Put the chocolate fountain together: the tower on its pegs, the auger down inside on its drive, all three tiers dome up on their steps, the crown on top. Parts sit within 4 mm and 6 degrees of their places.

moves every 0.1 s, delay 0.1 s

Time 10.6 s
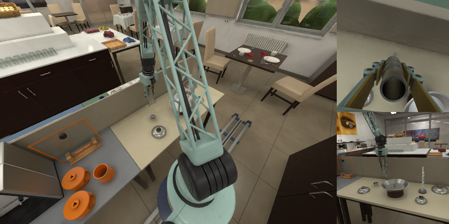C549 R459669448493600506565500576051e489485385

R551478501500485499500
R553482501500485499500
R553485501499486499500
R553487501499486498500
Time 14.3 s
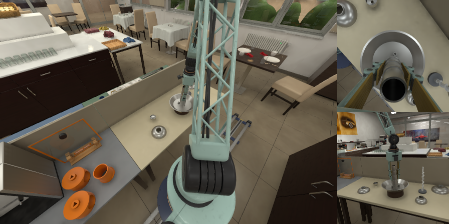C549 R536673450492600501505500600051e539484393

hold
R500499500
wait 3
R500500500500500500520
hold
hold
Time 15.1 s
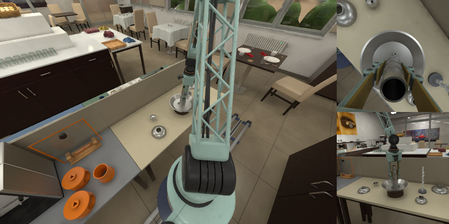C549 R536673450492600501505500600051e539485393

hold
hold
hold
R500495500
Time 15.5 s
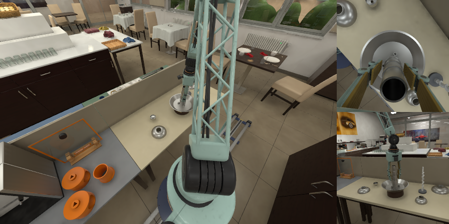C549 R536673450492600501505500600072e539485393

R500484500
R500470499
R500457499
R500449500
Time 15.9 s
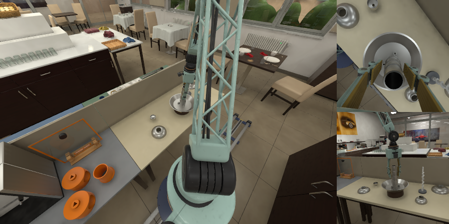C549 R536664449492600501505499600072e539480389

R500445500
R501448502499501500500
R502455507498505500500
R506465517498509500500
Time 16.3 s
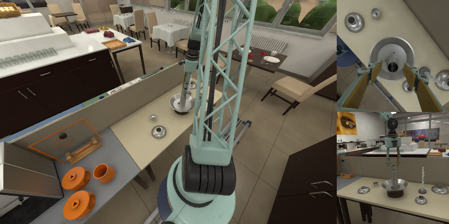C549 R536641450492600502507499600072e538468374

R511477531498514499500
R515485541498518499468
R517492546498519499500
R518497547499519498500
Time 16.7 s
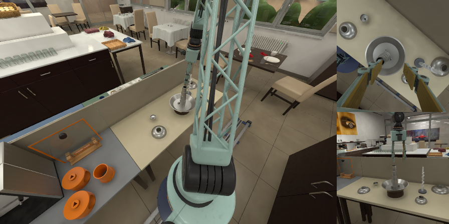C549 R540632461494600501525501597072e539468373

R517499547500518498500
R517501548501518498500
R518502547501519497500
R517505547501519497500
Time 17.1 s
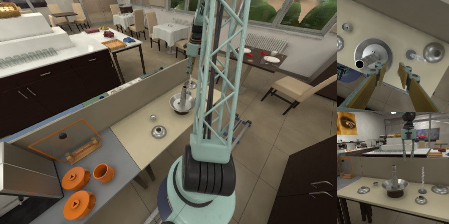C549 R547630481495600499550503587040e542477385

R517508548501519497500
R518510547502519498500
R517514545502518498500
R514516538502514498500
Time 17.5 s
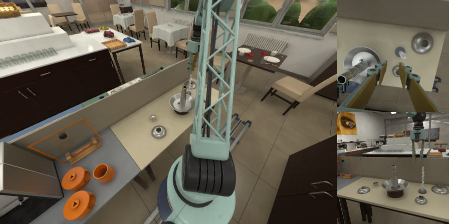C549 R555633502498600498574502567040e545491398

R509518527502507498500
R505516515
R502509507
hold
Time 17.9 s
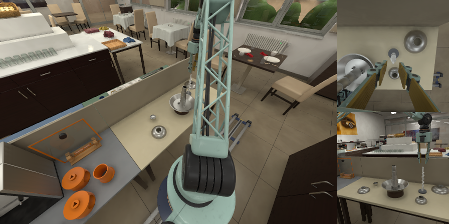C549 R559639512500600498580501559040e546502408

hold
hold
R500501500
hold
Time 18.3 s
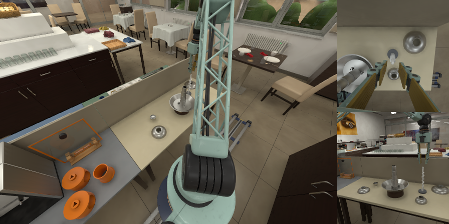C549 R559639512500600500580500560040e546502408

hold
R500509500
R500519500
R500527500
R500527500
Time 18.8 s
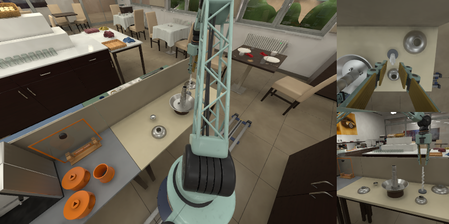C549 R559643512500600500580500560040e546504409

R500522500
R499516499
R500508499
hold
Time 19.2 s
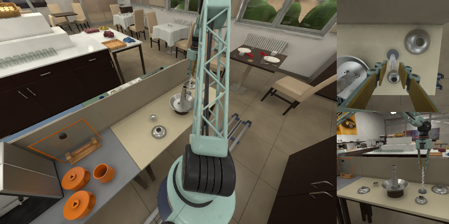C549 R558653512500600500580500560040e547508412

hold
R500499501500500500460
hold
R499500500
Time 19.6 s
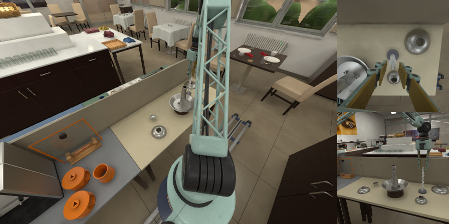C549 R559653512500600500580500560040e547508412

hold
R500500500
hold
hold
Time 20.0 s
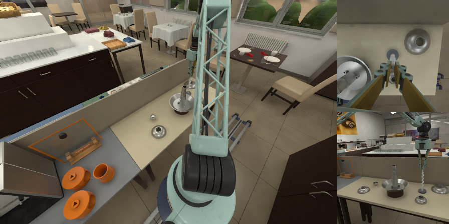C549 R558653512500600500580500560011e547508412

hold
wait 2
R500492500
R500481499
R498467495
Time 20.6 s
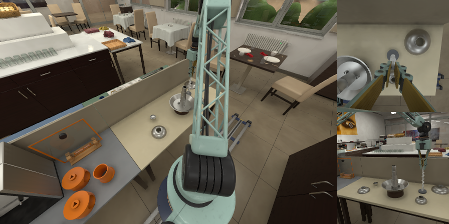C549 R558653512500600500580500560011e547507411

R496459491
R494453484500499500500
R492451478499497500500
R490452473498496500500
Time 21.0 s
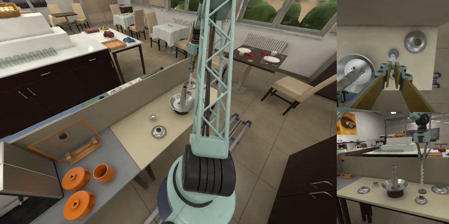C549 R557636508500600501580499560011e545497403

R489453471498496500500
R489455469498495501500
R489456467498495501500
R488457467497495501500
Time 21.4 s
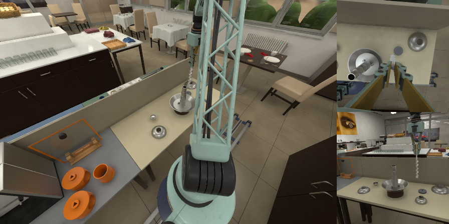C549 R553616496501600502576498565011e542480389

R487458465497495500500
R487459464497495500500
R486460463498495500500
R486461462498496501500
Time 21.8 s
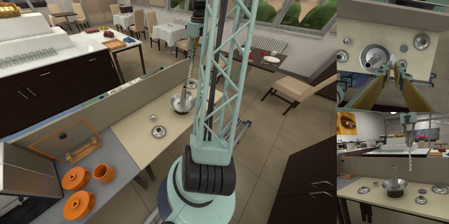C549 R548601484500600502572498570011e539467372

R485463460498496501500
R485466458497496501500
R484471458497496500500
R485483460
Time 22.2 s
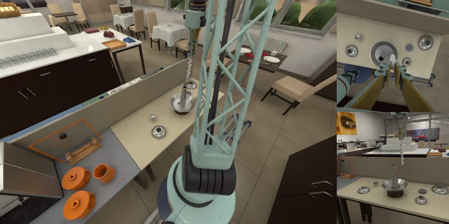C549 R541583465500600502566498575011e535455353

R486497463
R491510476
R496515490
R499512499
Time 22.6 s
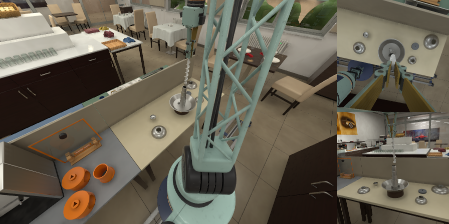C549 R536579451501600502565498576011e533449340

hold
hold
hold
hold
